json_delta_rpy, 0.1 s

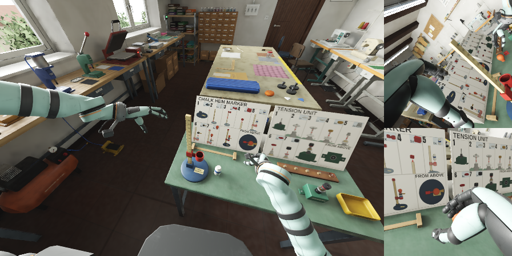R 446 -194 162, 43 39 -81, 66 -75 0, 32, tips 13 17 105, 17 62 105, 4 62 105. L 450 212 327, 24 -38 -89, -47 76 -45, 81, tips 13 10 103, 18 -89 104, 3 -89 105. Base. Camera 98 13 667, 71 11 -69, 14 -99 -1

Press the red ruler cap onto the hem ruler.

{"right": {"position": {"x": 0.5, "y": -20.8, "z": -9.0}, "rotation": {"roll": 0.4, "pitch": 0.2, "yaw": -3.9}}}
